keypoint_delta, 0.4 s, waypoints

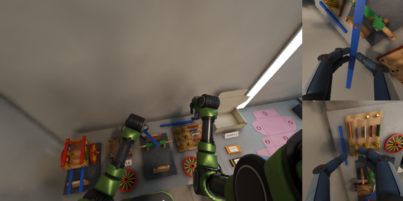R 272 760 485, 0 100 0, 17 0 -99, 25, tips 0 -22 145, 12 21 146, -12 21 146. L -49 792 392, 30 82 50, -63 56 -54, 11, tips 0 15 144, 12 -13 146, -12 -13 146. Base. Head -10 51. Camera 1793, 0 78 62, 100 0 0

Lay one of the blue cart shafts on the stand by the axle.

R500500500499500504501500496t500500500i500500500m500500500 L531503466487497507450510507t500487494i500512496m500510497 B500500500
